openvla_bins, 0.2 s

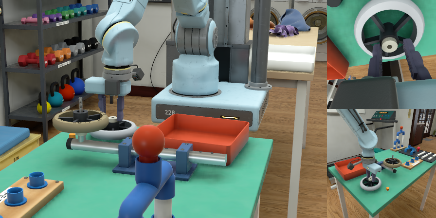R -110 14 1318, -1 96 27, -96 -9 27, 33. Camera 1198, 1 -97 -26

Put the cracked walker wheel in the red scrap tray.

129 119 125 128 128 128 117
